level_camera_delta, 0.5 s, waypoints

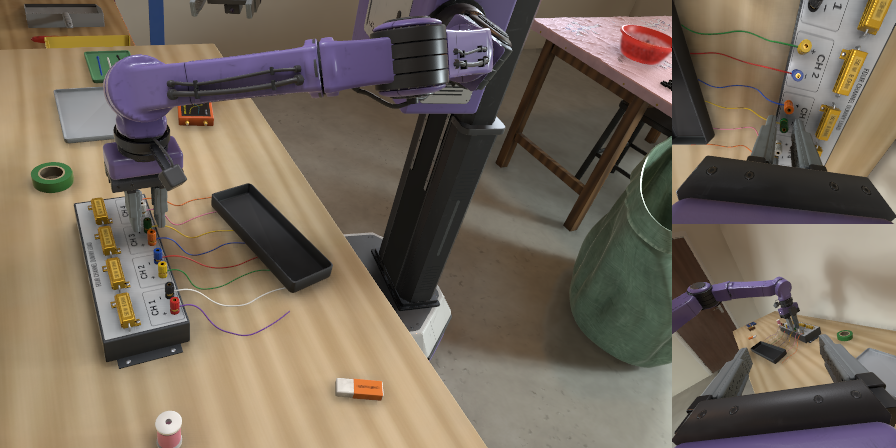R -152 405 1088, -4 7 -100, -99 15 5, 94. L -187 565 644, 0 100 0, -89 0 -46, 24. Camera 630, 10 63 77, 99 -16 0

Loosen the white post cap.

L483485536500564500500
